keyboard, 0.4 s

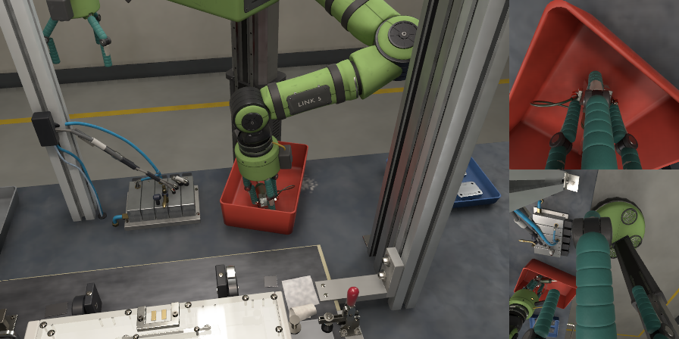R -318 423 823, 0 100 0, -80 0 60, 102. L 19 685 706, 14 99 5, -60 13 -79, 37. Camera 671, -1 65 76, 100 1 0

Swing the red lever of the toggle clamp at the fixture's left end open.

L> r1 z11
